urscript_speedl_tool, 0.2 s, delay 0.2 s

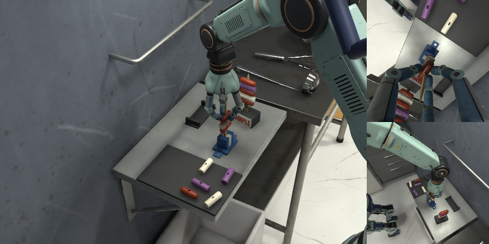R 86 790 951, 7 100 -5, -85 8 52, 17, tips 0 -21 147, 12 8 145, -11 8 145. Base. Camera 1718, -2 65 76, 100 4 0

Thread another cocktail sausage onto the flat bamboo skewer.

speedl(in_tool([0.000, -0.002, 0.002, 0.00, 0.00, 0.00]), a=5)
rq_move(184)
set_thumb([0.000, -0.010, 0.003])
set_index([0.021, 0.011, 0.004])
set_middle([-0.014, 0.009, 0.003])
set_base([0.000, 0.000, 0.00])
